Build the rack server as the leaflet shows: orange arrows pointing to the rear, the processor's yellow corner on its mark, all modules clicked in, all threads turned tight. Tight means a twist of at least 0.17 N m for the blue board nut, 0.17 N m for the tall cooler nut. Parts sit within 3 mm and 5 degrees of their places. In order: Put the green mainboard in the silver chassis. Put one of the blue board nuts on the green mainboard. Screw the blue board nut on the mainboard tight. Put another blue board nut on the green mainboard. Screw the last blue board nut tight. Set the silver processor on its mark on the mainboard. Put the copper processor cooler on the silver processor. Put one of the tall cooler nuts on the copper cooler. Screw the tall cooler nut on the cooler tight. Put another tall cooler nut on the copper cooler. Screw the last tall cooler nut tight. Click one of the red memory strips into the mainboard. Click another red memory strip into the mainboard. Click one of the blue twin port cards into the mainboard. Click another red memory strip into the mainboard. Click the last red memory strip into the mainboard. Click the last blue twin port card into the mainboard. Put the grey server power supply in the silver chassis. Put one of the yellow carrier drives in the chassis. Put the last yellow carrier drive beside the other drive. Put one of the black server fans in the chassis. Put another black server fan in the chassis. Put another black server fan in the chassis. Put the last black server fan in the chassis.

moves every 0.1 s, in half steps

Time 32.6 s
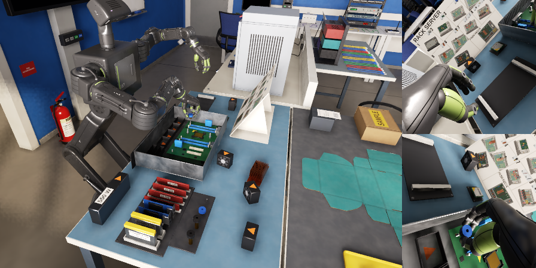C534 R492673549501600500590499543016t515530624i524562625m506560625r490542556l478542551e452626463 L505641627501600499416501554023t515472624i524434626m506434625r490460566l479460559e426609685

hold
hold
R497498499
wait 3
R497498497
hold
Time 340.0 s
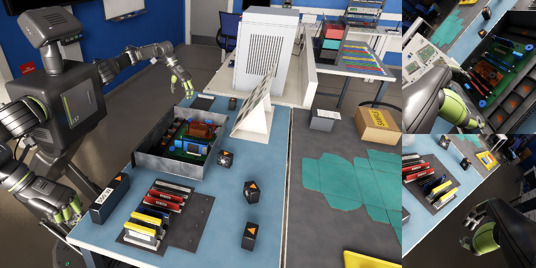C534 R421641359501600499600499497018t516530624i524563625m506563626r490540566l478539559e326620353 L480641543501600500419501559079t515500625i523407626m506405625r490460566l479461559e409617607

L496516409500524500500t500491500i501511500m500512500
L496518401500526500500t500489500i500512500m500512500
L495518397500528500500t500490500i500511500m500512500
L494518395498528501500t500491500i500512500m500512500
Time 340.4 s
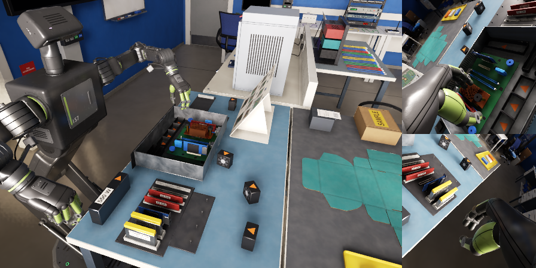C534 R421641359501600499600499497018t516530624i524563625m506563626r490540566l478539559e326620353 L479645521501600501432500574052t515488625i524421626m506420626r490460566l479461559e423610603

L492518396498528501500t500491500i500512500m500512500
L493518397500528500500t500491500i500513500m500512500e584468448
L495518399500528500500t500489500i500506500m500511500e582464441
L495518399498526501500t500488500i500506500m500506500
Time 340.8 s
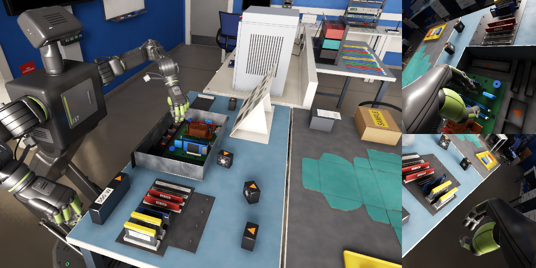C534 R421641359501600499600499497018t516530624i524563625m506563626r490540566l478539559e326620353 L478650498500600501450500586027t515477625i524435626m506435626r490460566l479461559e442603591

L493518397497526499500t500497499i500503499m500502499
L493516397497528499500t501493497i499507498m500505498r500500499l500500499
L493518399500528500500t500497499i500502499m500502499r499500500l500500501
L493518399500528500500t501489498i499504499m500504499r500499499l500500499e561492407
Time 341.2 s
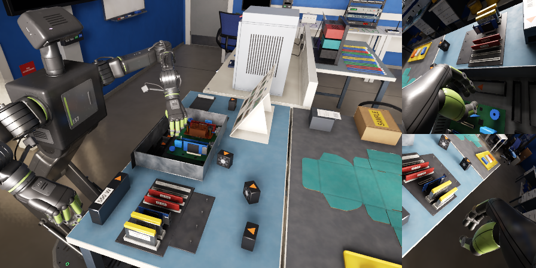C534 R421641358501600499600499497018t516530624i524563625m506563626r490540566l478539559e326620353 L477654475500600500469500595013t516468623i523441624m506440624r490460565l478461559e458600573

L493518397497528499500t501485497i499505499m500505498r500500497l501500497e553496403
L493516399497528499500t501484495i499507498m500507497l501499497e545504404
L493516399498528501500t499504501i501498501m500498501r500500502l500500501e539510398
L493518399500528500500t499511504i501494502m500494503r500500502l500500502
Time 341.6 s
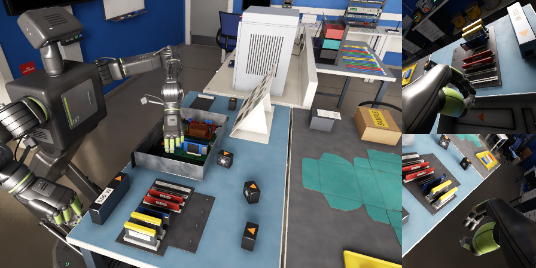C534 R421641358501600499600499497018t516530624i524563625m506563626r490540566l478539559e326620353 L475658452500600500490500599000t516456621i523444624m506445622r490460563l479460557e469600551

L493516397497528499500l500501502
L492516400497526499500r500500501l500500501
L492518402497526499500t500502500
L494516401498528501500e499532391
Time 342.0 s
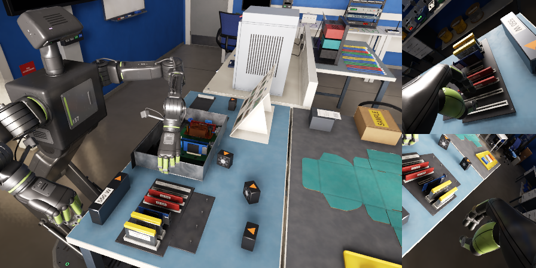C534 R421641358501600499600499497018t516530624i524563625m506563626r490540566l478539559e326620353 L474663429500600500511500599013t515467625i524439625m506439625r490460566l479461559e473607528

L493514406500526500500e490526390
L493514416499524498500
L495516439497518499500
L498516461497510499500
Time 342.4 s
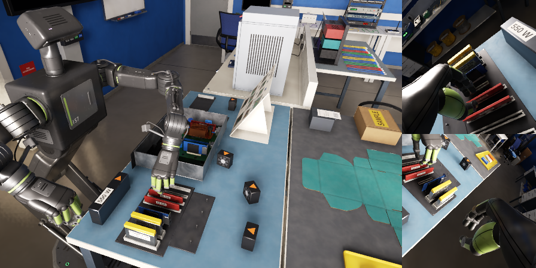C534 R421641358501600499600499497018t516530624i524563625m506563626r490540566l478539559e326620353 L472667410499600500528500596014t515467624i524439625m506439625r490460566l478461559e470613507

L499520484
L499528498
L499528504
L499520504
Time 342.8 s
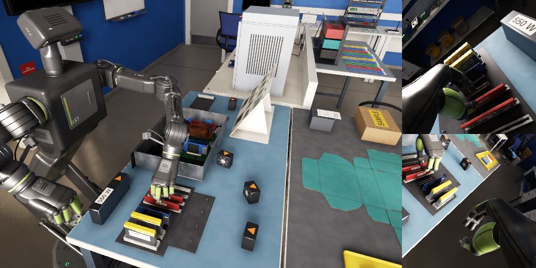C534 R421641358501600499600499497018t516530624i524563625m506563626r490540566l478539559e326620353 L472672408500600500530500595014t515468624i524439625m506439625r490460566l478461559e469617504

L499510503500502500500
hold
hold
hold
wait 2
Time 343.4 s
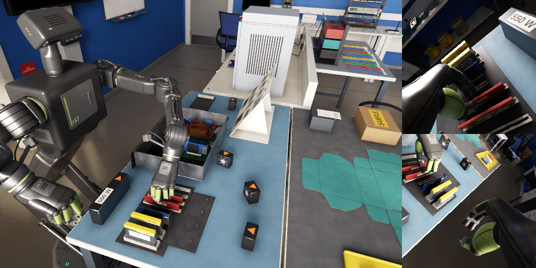C534 R421641358501600499600499497018t516530624i524563625m506563626r490540566l478539559e326620353 L472674408500600500531500595014t515468624i524439625m506439625r490460566l478461559e469618504

L499498504
L500498506
hold
hold
hold
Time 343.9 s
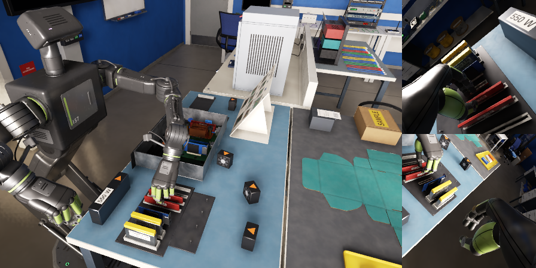C534 R421641358501600499600499497018t516530624i524563625m506563626r490540566l478539559e326620353 L473674409500600500531500595014t515468624i524439625m506439625r490460566l478461559e469618505

Re492490502 L499502503
L499508503
L496516501
L494524502
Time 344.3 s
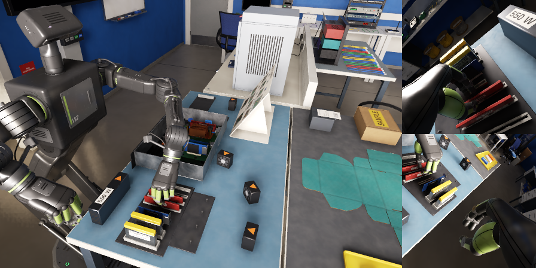C534 R421641358501600499600499497018t516530624i524563625m506563626r490540566l478539559e326619354 L472676409500600500531500595014t515468624i524439625m506439625r490460566l478461559e468619504

L496516501499498498500
L498510501
L499504503
hold
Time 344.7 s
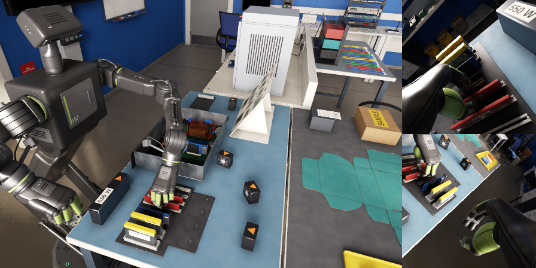C534 R421641358501600499600499497018t516530624i524563625m506563626r490540566l478539559e326619354 L472679408500600500530500595014t515468624i524439625m506439625r490460566l478461559e468621504

L499498503
hold
Lt500495500i500505500m500505500
hold
Li500505500m500506500
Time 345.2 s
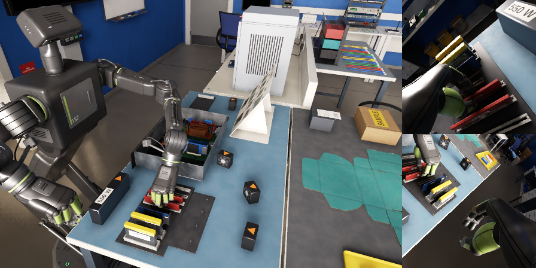C534 R421641358501600499600499497018t516530624i524563625m506563626r490540566l478539559e326619354 L472679408500600500530500595006t515464624i524443626m506443626r490460566l478461559e468621504

Lt500496500i500506500m500506500
Lt500496500i500506500m500506500
Lt500499499i500503499m500501499
Lt501492497i499503498m500503497r500500499
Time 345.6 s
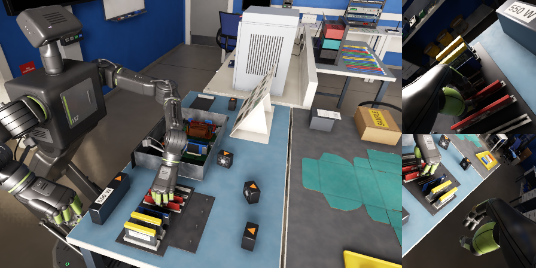C534 R421641358501600499600499497018t516530624i524563625m506563626r490540566l478539559e326619354 L472679408501600500530500595004t515464625i524446626m506446626r490460566l478461559e468621504

Lt501485494i498505497m500505496r500500497l501500497
Lt502481493i498507497m499508496
Lt502483494r500500497
Li498508497r500500497l501500498
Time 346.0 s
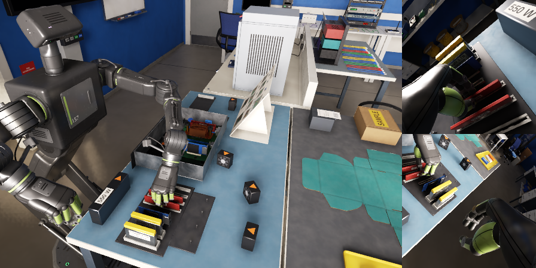C534 R421641358501600499600499497018t516530624i524563625m506563626r490540566l478539559e326619354 L472679408500600500530500595001t515462624i524446625m506446625r490460562l479461556e468621504

Ll500500498
Lr500500497l500500498
L499492503r500500497l500500498
L499482504
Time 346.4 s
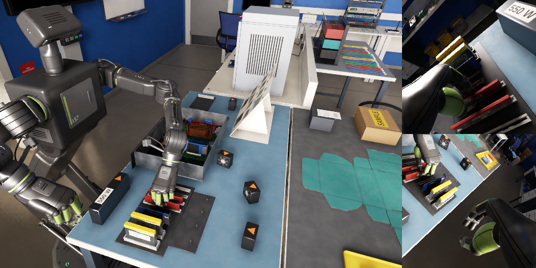C534 R421641358501600499600499497018t516530624i524563625m506563626r490540566l478539559e326619354 L472679408500600500530500595001t515462624i523445625m506445625r491460559l479461554e468620504

L501464510r500499498l500499498
L504448518
L508440537e513460534
L513440561499500498500r499499499l500499499
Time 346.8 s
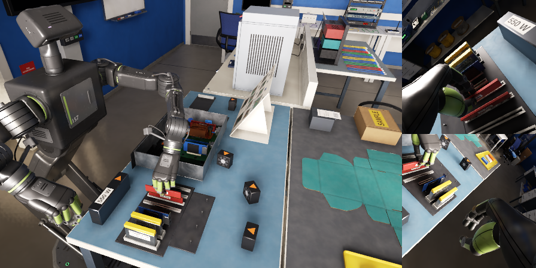C534 R421641358501600499600499497018t516530624i524563625m506563626r490540566l478539559e326618354 L474668414501600500530500595001t515462624i523445625m506446625r491459558l479460552e470615509

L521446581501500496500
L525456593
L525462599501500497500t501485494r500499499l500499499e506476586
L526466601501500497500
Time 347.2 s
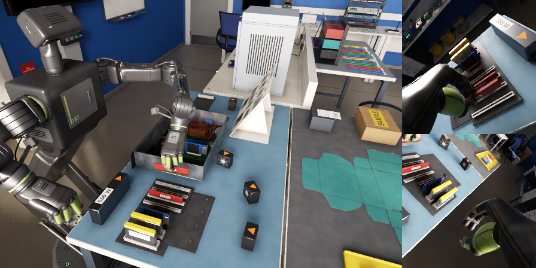C534 R421641358501600499600499497018t516530624i524563625m506563626r490540566l478539559e326619354 L479659434504600500530499596001t515462624i523445625m506446625r490458557l478458551e473608528

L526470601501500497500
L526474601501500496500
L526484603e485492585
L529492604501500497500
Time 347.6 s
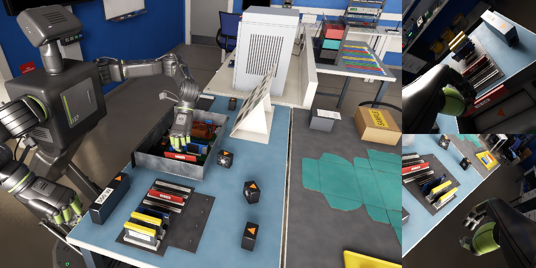C534 R421641358501600499600499497018t516530624i524563625m506563626r490540566l478539559e326618354 L486654456507600500529498596000t515456622i523448624m505449624r490458556l478458551e471607548

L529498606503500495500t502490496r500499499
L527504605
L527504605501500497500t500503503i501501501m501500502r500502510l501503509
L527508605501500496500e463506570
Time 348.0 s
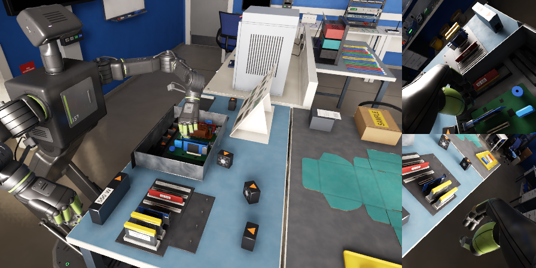C534 R421641358501600499600499497018t516530624i524563625m506563626r490540566l478539559e325618354 L492655479510599501529496596000t515458623i523448625m506449625r490459560l479460555e464609565

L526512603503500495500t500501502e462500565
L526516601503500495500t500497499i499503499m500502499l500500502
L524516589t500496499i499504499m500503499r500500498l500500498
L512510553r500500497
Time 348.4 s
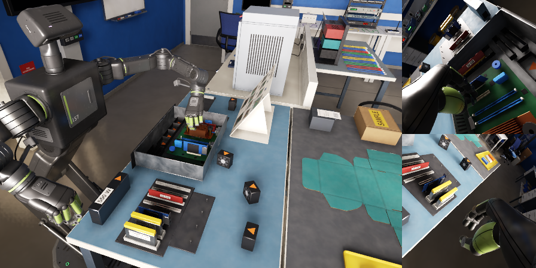C534 R421641359501600499600499497018t516530624i524563625m506563626r490540566l478539559e326618354 L498659499513599502529494596000t515458624i524449626m507450625r490460565l479461559e456610578

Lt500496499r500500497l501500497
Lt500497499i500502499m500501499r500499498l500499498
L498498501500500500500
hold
